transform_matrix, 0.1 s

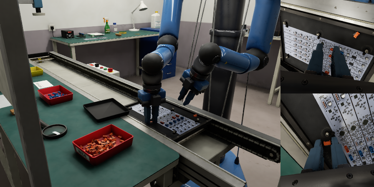R 521 -24 795, 0 -1 -100, -89 46 0, 20. L 385 40 852, -8 -41 -91, 16 89 -42, 21. Base. Camera 1154 443 1215, -72 -59 -37, -64 77 0
right matrix: -0.465 -0.885 -0.002 0.521 -0.885 0.465 -0.005 -0.024 0.006 -0.001 -1.000 0.795; gripper: 0.020
left matrix: -0.984 0.158 -0.076 0.385 0.176 0.893 -0.415 0.040 0.002 -0.422 -0.907 0.852; gripper: 0.021
base: 0.000 0.000 0.000

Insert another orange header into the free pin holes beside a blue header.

right matrix: -0.465 -0.885 -0.001 0.521 -0.885 0.465 -0.005 -0.024 0.005 -0.001 -1.000 0.795; gripper: 0.000
